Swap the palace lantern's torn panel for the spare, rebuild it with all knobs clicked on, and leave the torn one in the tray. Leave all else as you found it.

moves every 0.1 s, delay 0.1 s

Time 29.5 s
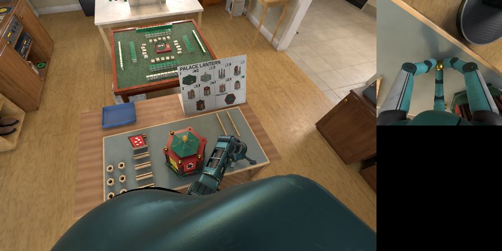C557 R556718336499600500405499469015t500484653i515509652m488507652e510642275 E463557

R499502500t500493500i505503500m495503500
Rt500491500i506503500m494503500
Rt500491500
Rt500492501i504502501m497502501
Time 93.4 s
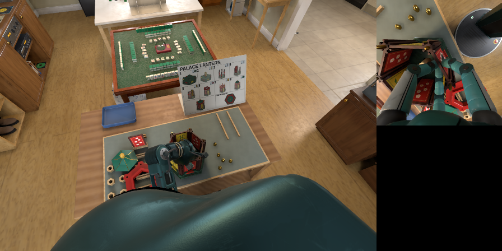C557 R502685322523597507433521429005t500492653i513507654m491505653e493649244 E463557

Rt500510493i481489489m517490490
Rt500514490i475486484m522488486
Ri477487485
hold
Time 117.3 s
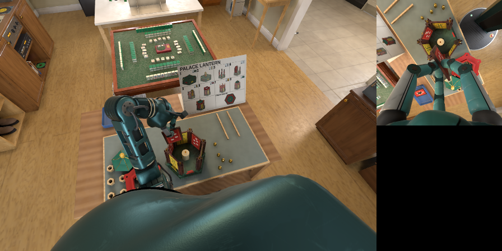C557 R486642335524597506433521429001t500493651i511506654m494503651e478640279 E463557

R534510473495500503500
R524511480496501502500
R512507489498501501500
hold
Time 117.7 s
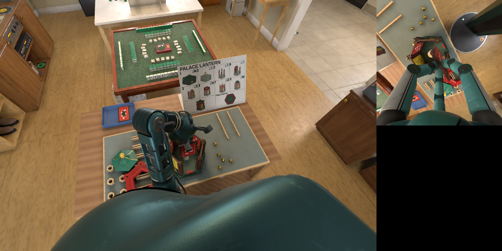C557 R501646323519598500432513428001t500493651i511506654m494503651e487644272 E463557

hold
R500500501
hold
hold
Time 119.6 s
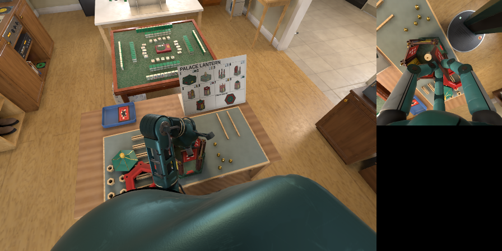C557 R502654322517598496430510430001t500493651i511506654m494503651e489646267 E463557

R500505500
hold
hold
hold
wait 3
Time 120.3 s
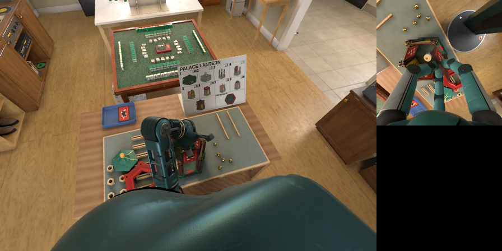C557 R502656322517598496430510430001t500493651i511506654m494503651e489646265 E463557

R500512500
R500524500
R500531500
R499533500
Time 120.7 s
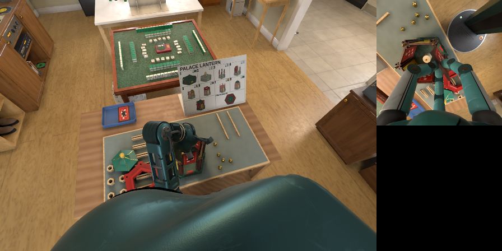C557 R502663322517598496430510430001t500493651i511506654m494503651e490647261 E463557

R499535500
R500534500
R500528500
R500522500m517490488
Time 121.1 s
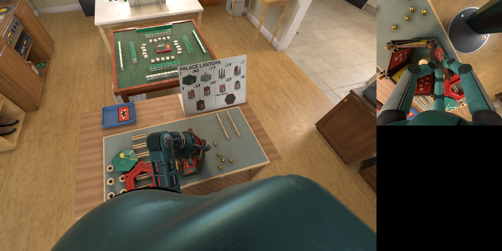C557 R502678322517598496430510430001t500493651i511506654m494503651e491649253 E463557

R500516500t500507495i483490488m511494492
R500512499t500495499i497498495m498501498
R500506500t500487501i506504498m489507501
Rt500485502i508504499m487508502
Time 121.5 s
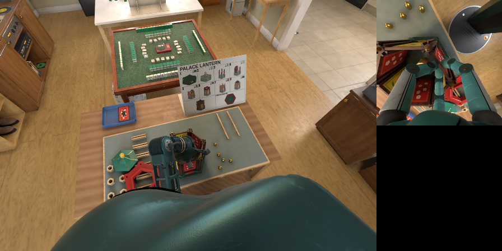C557 R502685322517598496430510430004t500491651i512507653m493504650e492649250 E463557

R500500500t500487502i508505500m487508503
Rt500495501i504503501m494503502
Rt500500499m499501501
Rt500502500i499500500
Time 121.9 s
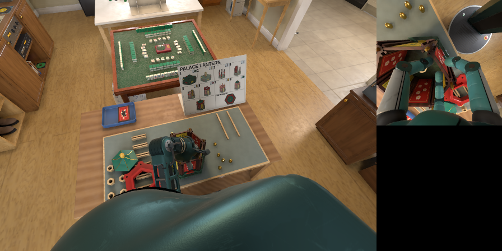C557 R502685322517598496430510430028t500478652i519511653m481511653e492649250 E463557

hold
R500493500t500494500i505503500m495503499
R500481500t500488500i510506500m490506500
R500472501t500484500i514508500m486508500
R499469500t500483500i516509500m484509500
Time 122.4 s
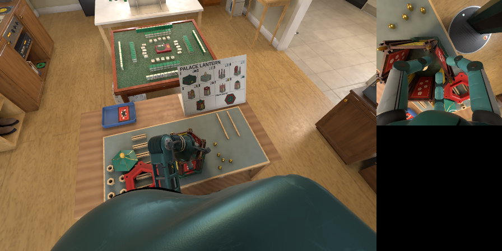C557 R502679322517598497430510430042t500470653i525514652m475514653e492649251 E463557

R492471498499498501500t500482500i516509500m484509500
R479474496499494502500t500482500i517510500m484509500
R466482494499490503500t500482500i517510500m483510500
R456492491499488504500t500482500i517510500m483510500
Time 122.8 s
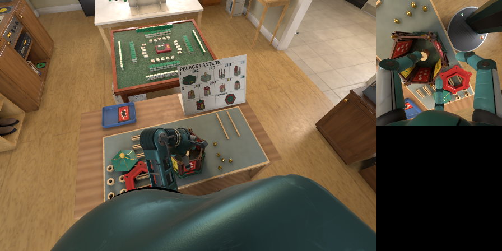C557 R495667321515599497434508425086t500448653i544525653m456525653e490648256 E463557

R452503489499487504500t500483500i516509500m484509500
R453513488499487504500t500488499m489506499
R456521488499488505500
R458526489500488505500
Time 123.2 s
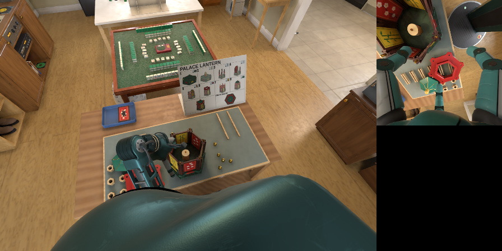C557 R475670316511599499449504414125t500429652i561535653m439535653e488648254 E463557

R460531489500488505500
R463534489499488504500
R466537490499488504500
R468540491500488505500
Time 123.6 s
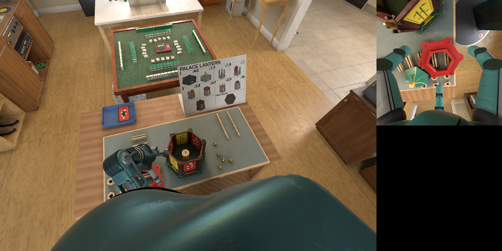C557 R458683312506600499466501406128t500428652i562536653m438536652e488649249 E463557

R475539493500489505500
R485533496500492503500
R493522498501495502500
R498510500
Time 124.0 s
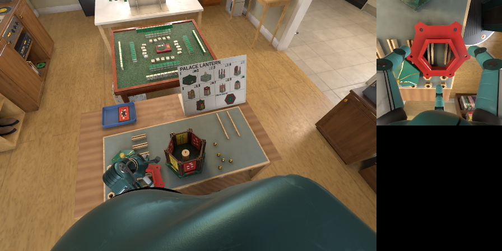C557 R448698309501600499480500402128t500428652i562536653m438536652e490649246 E463557

hold
hold
hold
hold
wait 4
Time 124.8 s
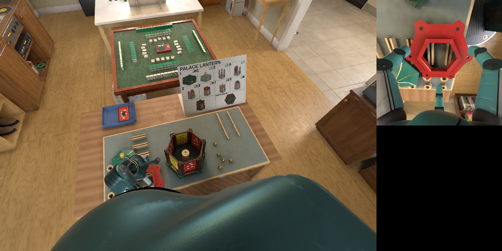C557 R448699309500600500481500402128t500428652i562536653m438536652e491649245 E463557

hold
R500501500
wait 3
R498507499
R496515499
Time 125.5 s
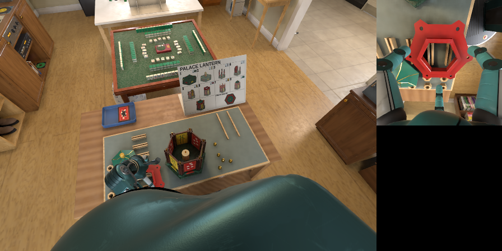C557 R448700309500600500481500402128t500428652i562536653m438536652e491649245 E463557

R496518499500501500500
R497518499
R498515499
R499512500
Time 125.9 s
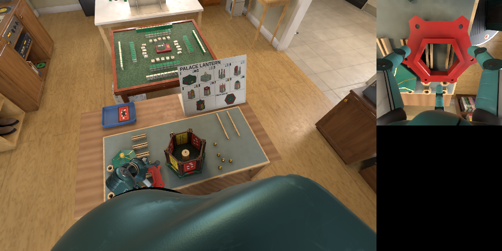C557 R447707309500600500480500402128t500428652i562536653m438536652e491649246 E463557

R500510500
R500509500
R500506500
hold
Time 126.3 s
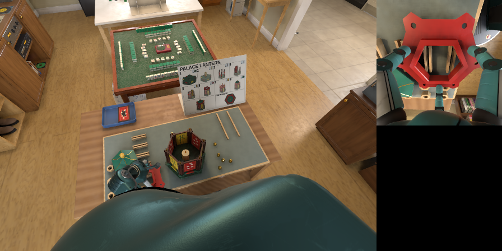C557 R446712308500600500480500402128t500428652i562536653m438536652e490649246 E463557

hold
Rt500508501i496498500m506497501
Rt500514501i491495500m510494501
Rt500513500i490494500m511494500
Rt500507500i490494500m510494500
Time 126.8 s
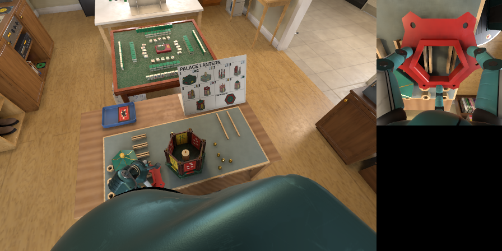C557 R446712308500600500480500402119t500435653i559534653m441534653e490649246 E463557

Rt500496500i497498500m503498500
R500501500500500500500t500505501i487492501m512493501
Rt500514500i477487499m522487499
Rt500517500i473485499m525485499
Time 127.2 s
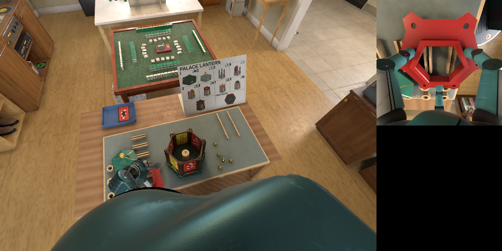C557 R446712308500600500480500402109t500437653i555531652m447531652e490649246 E463557

R500501500i474485498
Rm524486498
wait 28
R500495500
R500487500
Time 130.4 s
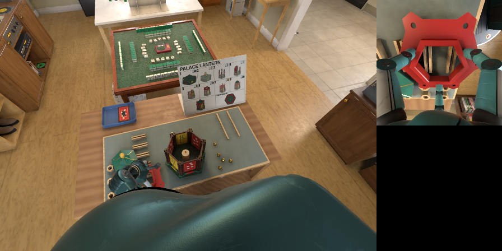C557 R446712308500600500480500402105t500439653i553531653m448530653e490649246 E463557

R500476502
R501467503500501500500
R501459508502503499500
R501454515503505497500
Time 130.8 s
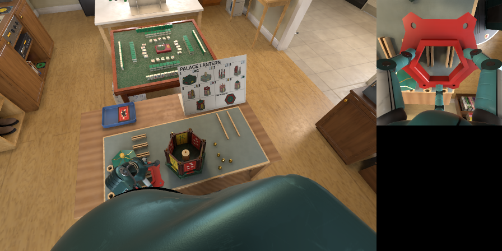C557 R447702309500600500479500402105t500439653i553531653m448530653e491649246 E463557

R500451518503507497500
R501450520503508498500
R507452520502509498500
R515456520501510499500
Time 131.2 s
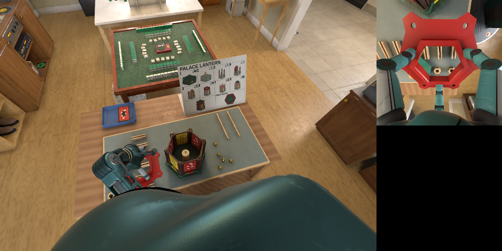C557 R447682316503600505470506405105t500439653i553531653m448530653e484648253 E463557

R526463521500511500500
R537471521499511501500
R544481521499511501500
R547489520499512501500
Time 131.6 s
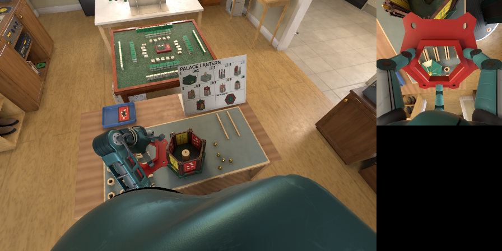C557 R458665325504600504455506411105t500439653i553531653m448530653e480646263 E463557

R549496518499512501500
R549500518499511501500
R550505517499510501500
R548508515499510501500
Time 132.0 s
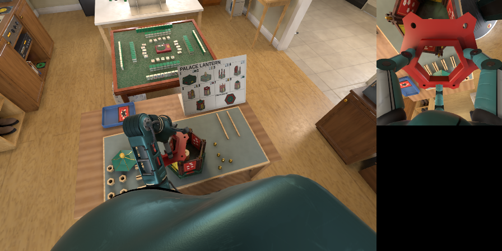C557 R479663334502600502440502420105t500439653i553531653m448530653e485645269 E463557

R539511512499508501500
R527511509499506500500
R513507504500503500500
R503502501
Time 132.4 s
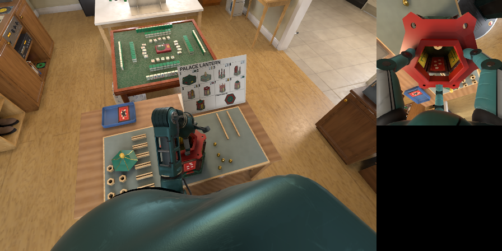C557 R496667339500600499430499428105t500439653i553531653m448530653e490645271 E463557

hold
hold
R500499500
hold
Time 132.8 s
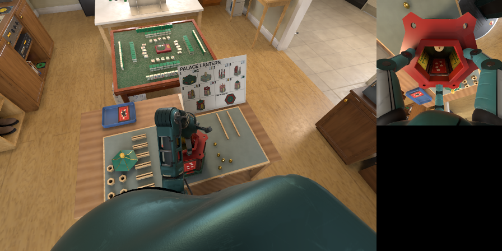C557 R497668339500600500430500429105t500439653i553531653m448530653e491645271 E463557

hold
hold
R500505500
R500511500
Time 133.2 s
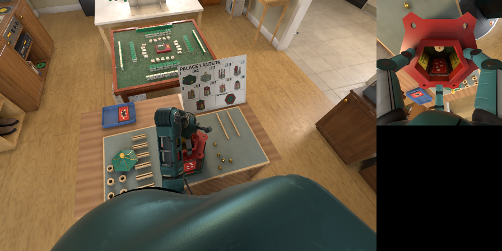C557 R497668339500600500430500429105t500439653i553531653m448530653e491645271 E463557

R500511500
R500509499
R500508499
R500508500
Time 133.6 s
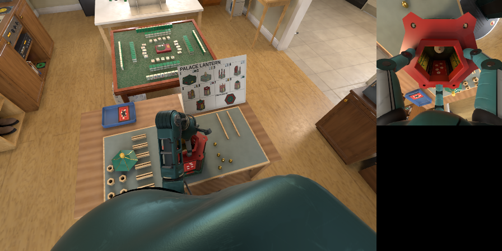C557 R497672339500600500430500429105t500439653i553531653m448530653e491645269 E463557

R500509500
R500510500
R500507500
hold
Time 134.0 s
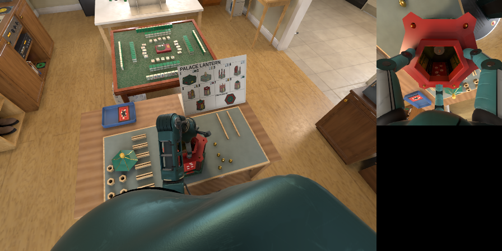C557 R497676339500600500430500429105t500439653i553531653m448530653e491646267 E463557

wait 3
Rt500508500i487493500m512493500
Rt500499500i500500501m500500501
Ri501500500m499500500
Rt500498500i501501500m499501500
Rt500498500i501501500m499501500
Rt500497500i502501500m498501500
Rt500492500i508505500m492505500
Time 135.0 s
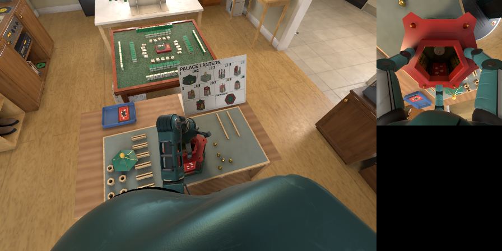C557 R497677340500600500430500429110t500436653i555532653m446531653e491646267 E463557

Ri509505499m491505499
Rt500495499i509505499m491505499
Rt500499499i503501499m497502499
Ri499499500m501500500
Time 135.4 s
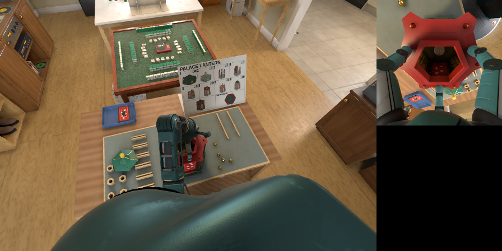C557 R497677339500600500430500429128t500429653i563537652m438536653e491646267 E463557

hold
Ri498499500
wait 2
R500491500
R498482500t500502500i497498500m502499500
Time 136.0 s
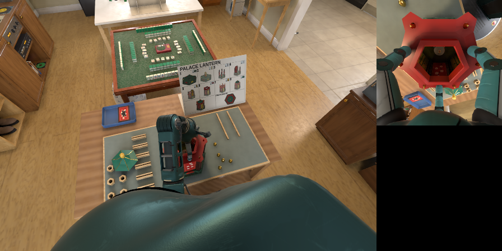C557 R497677339500600500430500429126t500429652i562536652m438536652e491646267 E463557

R491482500t500507500i492496500m507496500
R482487501499500499500t500511500i489494500m510494500
R470491502t500510500i489494500m510494500
R461494502498500499500t500507500i489494500m511494500
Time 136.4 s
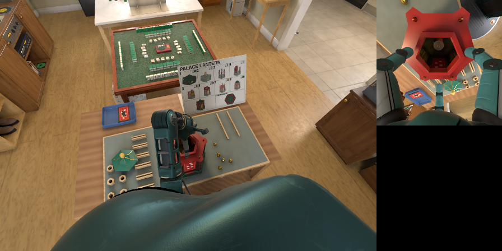C557 R493670340500600500430500429112t500435652i555532652m444532652e489645270 E463557

R457496502498500499500t500504500i489494500m511494500
R456498501498500499500t500504500i489494500m511494500
R457499501498500499500t500506500i489494500m510494500
R457501502497501500500t500508500i490494500m510494500
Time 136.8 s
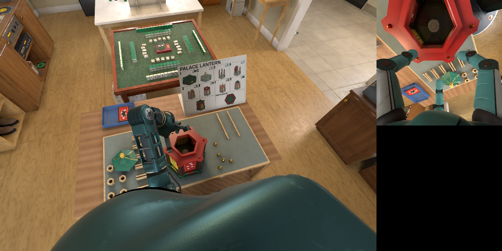C557 R476668340502600497430500429088t500443652i542525652m457525652e482642275 E463557

R458505502497501500500t500509500i490494500m510494500
R459509502496500501500t500512500i490494500m510494500
R460514500496499502500t500512500i495497500m509495500
R462517499497498503500t500512500i496498500m504497500
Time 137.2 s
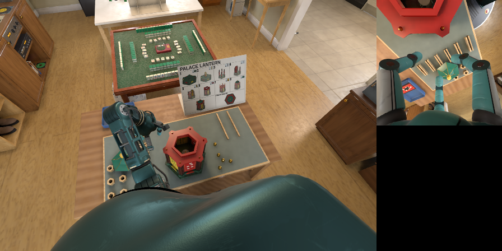C557 R457670341503600492429497429062t500454652i531518652m468518652e473638280 E463557

R462518498498498503500t500512500i497498500m504498500
R462516498499498504500t500502499i495497499m504498499
R461516498499498504500t500507498i487492496m513492496
R461516498500498503500t500503500i499500500m501500500
